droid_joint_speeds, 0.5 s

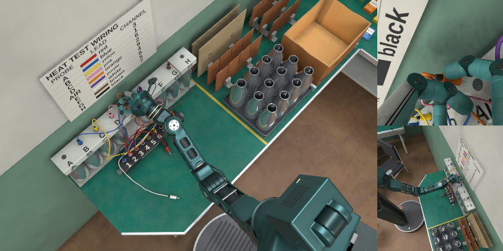R joints 21 34 78 90 -18 100, 764 -176 286, 94 0 -34, -34 5 -94, 21, tips 0 29 105, 12 7 135, -13 7 135. Torso joints 627. Base. Camera 204 224 1505, 21 -33 -92, -84 -54 1

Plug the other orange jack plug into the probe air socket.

[0.00, -0.04, -0.04, 0.24, -0.01, -0.26, 0.95, 0.000, 0.000, 0.000, 0.000, 0.000, 0.000, 0.000, 0.000, 0.000, 0.000, 0.000, 0.000, 0.000]
